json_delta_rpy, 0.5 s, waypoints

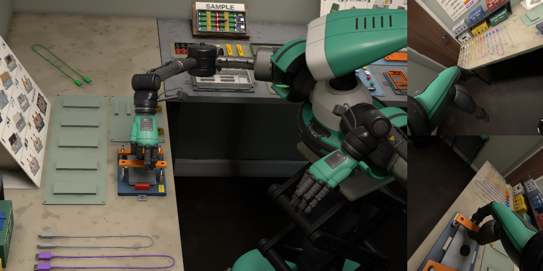R 597 -138 78, 3 -1 -100, 36 93 0, 17, tips 16 31 124, 24 63 126, 7 62 126, -10 43 56, -22 41 51. L 399 327 257, 0 -1 -100, -100 1 0, 96, tips 15 12 123, 21 -106 124, 4 -106 125, -13 -107 122, -28 -104 102. Base. Camera 1270 1199 1247, -43 -69 -58, -88 47 10

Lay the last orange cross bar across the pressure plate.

{"right": {"position": {"x": 0.1, "y": -1.5, "z": -10.5}, "rotation": {"roll": 1.8, "pitch": -0.1, "yaw": 0.0}, "grip": 0.02, "thumb": {"thumb_x": 2.6, "thumb_y": 21.2, "thumb_z": -7.1}, "index": {"index_x": -1.2, "index_y": -13.0, "index_z": -4.1}, "middle": {"middle_x": -1.1, "middle_y": -10.0, "middle_z": -4.9}, "ring": {"ring_x": -0.1, "ring_y": 0.3, "ring_z": -0.3}, "little": {"little_x": 0.7, "little_y": -0.7, "little_z": 0.1}}, "base": {"forward": -0.1, "left": 0.1, "turn_left": 0.0}}
